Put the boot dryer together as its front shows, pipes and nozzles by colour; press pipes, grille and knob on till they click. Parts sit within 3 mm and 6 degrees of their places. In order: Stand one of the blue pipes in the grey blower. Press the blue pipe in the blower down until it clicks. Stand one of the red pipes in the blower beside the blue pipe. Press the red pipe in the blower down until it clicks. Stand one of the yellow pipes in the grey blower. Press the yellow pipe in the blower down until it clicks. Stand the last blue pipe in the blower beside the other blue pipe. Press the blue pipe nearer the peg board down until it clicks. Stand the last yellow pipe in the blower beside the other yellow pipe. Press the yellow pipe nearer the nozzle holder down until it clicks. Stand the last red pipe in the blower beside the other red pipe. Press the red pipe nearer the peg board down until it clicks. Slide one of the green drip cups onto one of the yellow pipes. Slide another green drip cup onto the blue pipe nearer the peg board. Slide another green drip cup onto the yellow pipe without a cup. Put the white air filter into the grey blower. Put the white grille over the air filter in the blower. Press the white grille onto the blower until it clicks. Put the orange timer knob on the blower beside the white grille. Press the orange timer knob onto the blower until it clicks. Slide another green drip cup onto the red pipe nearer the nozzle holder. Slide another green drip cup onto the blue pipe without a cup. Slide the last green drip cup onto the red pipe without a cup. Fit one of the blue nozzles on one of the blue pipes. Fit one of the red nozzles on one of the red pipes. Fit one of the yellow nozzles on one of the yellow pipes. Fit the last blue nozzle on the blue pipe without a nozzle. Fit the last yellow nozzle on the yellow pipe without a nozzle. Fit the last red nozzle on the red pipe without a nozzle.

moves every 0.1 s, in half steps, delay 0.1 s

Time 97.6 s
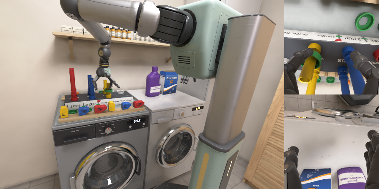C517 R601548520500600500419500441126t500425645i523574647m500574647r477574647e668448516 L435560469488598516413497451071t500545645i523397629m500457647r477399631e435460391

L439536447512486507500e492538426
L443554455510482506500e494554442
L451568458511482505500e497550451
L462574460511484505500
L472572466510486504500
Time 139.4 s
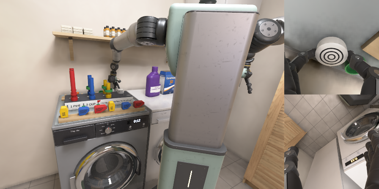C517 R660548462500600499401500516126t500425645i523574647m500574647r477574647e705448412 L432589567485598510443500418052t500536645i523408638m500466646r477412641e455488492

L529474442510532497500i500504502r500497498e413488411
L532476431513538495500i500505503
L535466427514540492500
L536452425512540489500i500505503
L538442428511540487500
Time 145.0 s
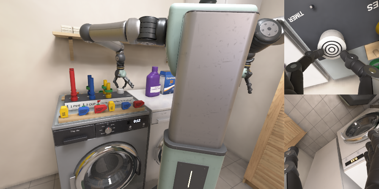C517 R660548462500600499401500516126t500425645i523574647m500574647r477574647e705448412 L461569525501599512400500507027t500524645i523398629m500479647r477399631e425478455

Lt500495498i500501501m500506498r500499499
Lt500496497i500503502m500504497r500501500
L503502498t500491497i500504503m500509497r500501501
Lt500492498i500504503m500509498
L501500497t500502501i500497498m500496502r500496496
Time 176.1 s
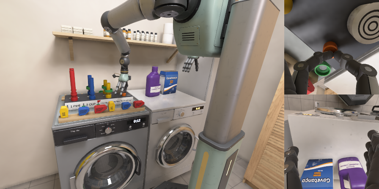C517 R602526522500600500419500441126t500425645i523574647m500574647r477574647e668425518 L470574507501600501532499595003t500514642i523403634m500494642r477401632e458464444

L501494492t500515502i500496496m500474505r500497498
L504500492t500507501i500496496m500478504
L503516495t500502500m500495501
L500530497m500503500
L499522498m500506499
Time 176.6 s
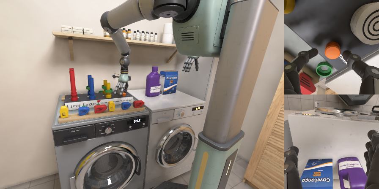C517 R602525522500600500419500441126t500425645i523574647m500574647r477574647e669425517 L470576506500600500532500595046t500530645i523398629m500467647r477397629e458464444

hold
L500500497
hold
Lt500499500m500501500
Lt500495500m500505500
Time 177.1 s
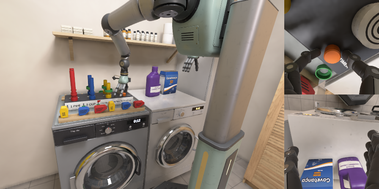C517 R602525522500600500419500441126t500425645i523574647m500574647r477574647e669425518 L470578506500600500532500595041t500530645i523398629m500471646r477397629e459466444

L500498497500498500500t500492500m500508500
Lt500489500m500511500
L500500497500502500500t500499500m500502500
Lt500499499i500503503m500502499r500502502
Li500504504r500504503
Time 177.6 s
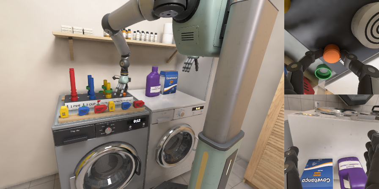C517 R602525522500600500419500441126t500425645i523574647m500574647r477574647e669425518 L470578506500600500533500595028t500524645i523398629m500478647r477397629e459466444

L499496496t500495499i500506505m500506499r500505504
L499492496i500506505m500505499r500504503
L500490497r500506504
L500488497i500504503r500506504
Lr500505504
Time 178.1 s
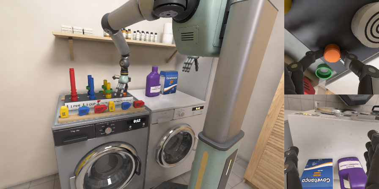C517 R602525522500600500419500441126t500425645i523574647m500574647r477574647e669425518 L470577506500600500533500595027t500524645i523405635m500480647r477405635e458465444

hold
Li500502501
hold
Lt500496499m500504499
L499496496500498500500t500499500i500499500m500501500
Lt500501500m500499500r500499500
Li500499500
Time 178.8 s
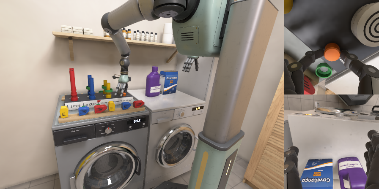C517 R602525522500600500419500441126t500425645i523574647m500574647r477574647e669425518 L470576506500600500532500595029t500525646i523406637m500478647r477408638e458465444

Lt500501500m500499500
L500496497t500501500m500499500
L499490496t500503500m500497500
L499474490t500507499i500498498m500493500r500497498
L496460480503496500500t500508499i500496497m500490499r500494495
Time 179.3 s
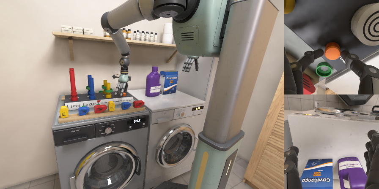C517 R602525522500600500419500441126t500425645i523574647m500574647r477574647e669425518 L470575506500600500532500595034t500528646i523407638m500476647r477407638e458464444

L491462445504482502500t500510499i500495496m500489499r500494495
L487474409504470502500t500511500m500488500
L484480394504464502500t500512500i500496497m500488500
L486482389504464502500t500508500i500496497r500496496
L488480392503464500500i500496497
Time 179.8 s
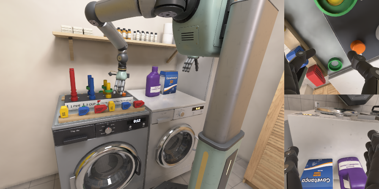C517 R602525521500600500419500441126t500425645i523574647m500574647r477574647e669425518 L466566484497600504506497600067t500543645i523403634m500459646r477404635e442459422

L491478393503464500500i500496496r500497497e462488404
L489478394504466502500i500496496e469486404
L489480394504466502500e475486401
L489482402503470500500i500495496r500495496
L489486418503474500500
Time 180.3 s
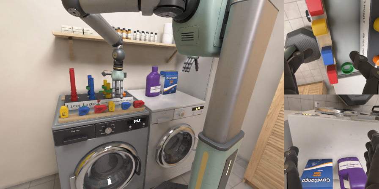C517 R602525522500600500419500441126t500425645i523574647m500574647r477574647e669425518 L463561456495600507475492596070t500545645i523402633m500457646r477405636e434456395

L493492451502486499500i500497498
Li500497497r500496497
Lr500496496
Lr500496496
hold
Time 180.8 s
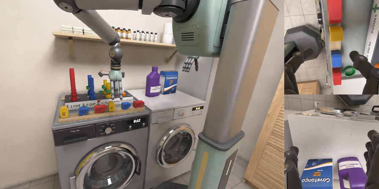C517 R602525522500600500419500441126t500425645i523574647m500574647r477574647e669425518 L462560450495600507469492595070t500545645i523398630m500457646r477400632e434456388

hold
B500501497
B499504489
B498508478
B498511467
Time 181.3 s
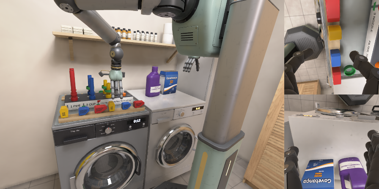C517 R604525520500600500418500443126t500425645i523574647m500574647r477574647e670425516 L462560452495600507471492595070t500545645i523397629m500457646r477398629e433456389

B497515456
B496519446
B496522438
B496523431
B496525427
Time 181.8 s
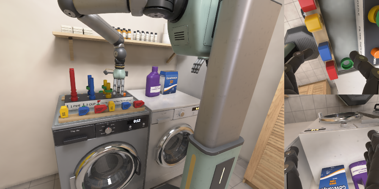C517 R619525506500600500408500460126t500425645i523574647m500574647r477574647e682425492 L467560467496600508490492599070t500545645i523397629m500457646r477398629e426456409

B496526424
B496527423
B496526422
B496525425
B496524429
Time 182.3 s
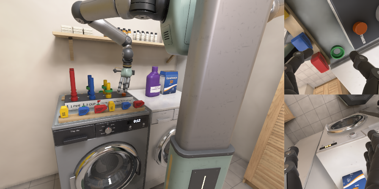C517 R635525481500600500401500488126t500425645i523574647m500574647r477574647e691425449 L478560487499600508519492598070t500545645i523397629m500457646r477398629e423456443

B496523435
B497520442
B497516451
B497513462
B498509473
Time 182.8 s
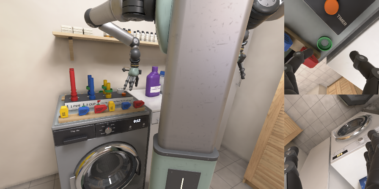C517 R642525459500600500401500510126t500425645i523574647m500574647r477574647e690425414 L490560500501600508540492591070t500545645i523397629m500457646r477398629e427456471

B499505484
hold
hold
hold
hold
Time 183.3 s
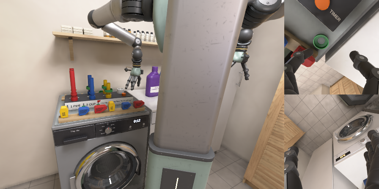C517 R643525456500600500401500514126t500425645i523574647m500574647r477574647e689425406 L493560502501600508543492590070t500545645i523397629m500457646r477398629e429456477

hold
E501500
E514500
E541502
E575504
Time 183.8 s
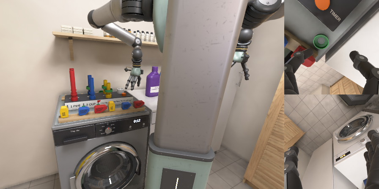C517 R643525455500600500401500514126t500425645i523574647m500574647r477574647e689425406 L493560502501600509543492590070t500545645i523397629m500457646r477398629e429456476

E605506
E624507
E626507
E612506
E583504
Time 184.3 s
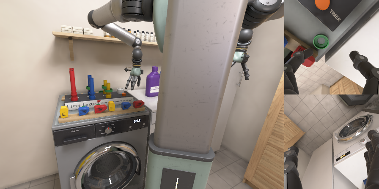C517 R643525455500600499401500514126t500425645i523574647m500574647r477574647e689425406 L493560502501600509543492590070t500545645i523397629m500457646r477398629e429456476

hold
hold
hold
hold
hold
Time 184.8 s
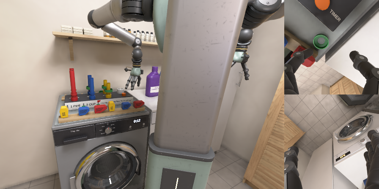C517 R643525455500600499401500514126t500425645i523574647m500574647r477574647e689425406 L493560502501600509543492590070t500545645i523397629m500457646r477398629e429456476

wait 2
L485490506504486499500
L466484515512468499500
L449488518514454495500
L437496516511444492500
L433500517510440490500
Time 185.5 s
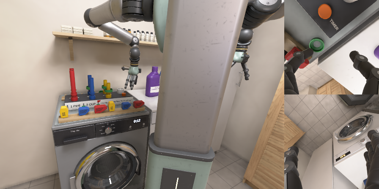C517 R643525456500600499401500514126t500425645i523574647m500574647r477574647e689425406 L487558505500599515524485596070t500545645i523397629m500457646r477398629e424455471

L433500517510438487500
L431500518510438487500
L430502519509438486500
L429502522508440484500
L428504523507440482500
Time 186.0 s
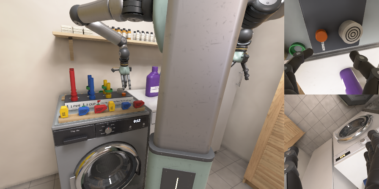C517 R643525455500600500401500514126t500425645i523574647m500574647r477574647e689425406 L468558510501597524465478591070t500545645i523397629m500457646r477398629e413456455

L424506529507440482500
L423508534507440482500
L420514544507440480500
L421518551506444481500
L420522557505450484500e504502512
